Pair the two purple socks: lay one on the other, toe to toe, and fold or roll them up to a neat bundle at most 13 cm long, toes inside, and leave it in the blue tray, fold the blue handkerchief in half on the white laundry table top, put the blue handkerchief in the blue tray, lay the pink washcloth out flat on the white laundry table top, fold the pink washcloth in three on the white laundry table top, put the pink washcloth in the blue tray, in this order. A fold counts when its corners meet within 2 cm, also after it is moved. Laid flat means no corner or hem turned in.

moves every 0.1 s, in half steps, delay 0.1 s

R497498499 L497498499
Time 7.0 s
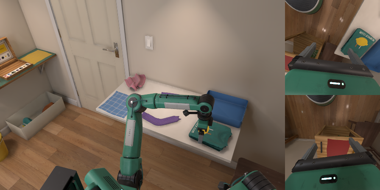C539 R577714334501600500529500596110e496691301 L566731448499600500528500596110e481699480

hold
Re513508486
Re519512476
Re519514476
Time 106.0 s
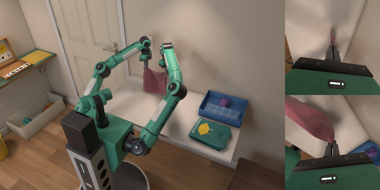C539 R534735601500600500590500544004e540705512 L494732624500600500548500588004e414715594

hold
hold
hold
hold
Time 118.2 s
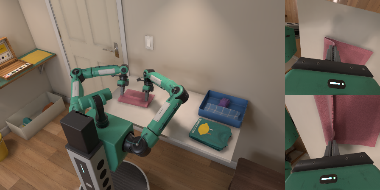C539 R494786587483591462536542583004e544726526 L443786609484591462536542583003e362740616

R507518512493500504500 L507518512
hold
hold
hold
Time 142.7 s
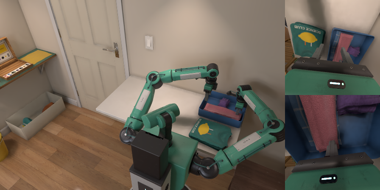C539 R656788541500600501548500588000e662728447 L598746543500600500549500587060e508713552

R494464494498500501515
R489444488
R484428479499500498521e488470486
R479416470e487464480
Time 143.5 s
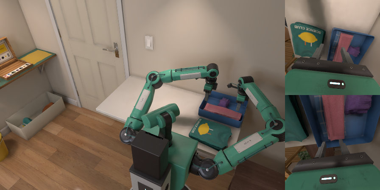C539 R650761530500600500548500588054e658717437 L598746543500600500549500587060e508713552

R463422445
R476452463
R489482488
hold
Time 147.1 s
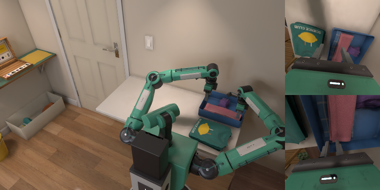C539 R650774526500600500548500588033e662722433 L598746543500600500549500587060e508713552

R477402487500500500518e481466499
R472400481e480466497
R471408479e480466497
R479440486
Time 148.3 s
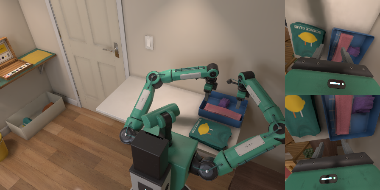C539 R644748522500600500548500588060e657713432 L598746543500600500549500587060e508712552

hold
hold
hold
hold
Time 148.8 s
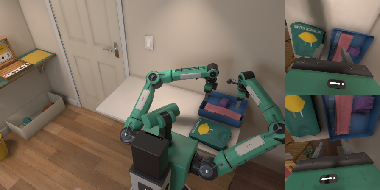C539 R644748522500600500548500588060e657713432 L598746543500600500549500587060e508712552

done
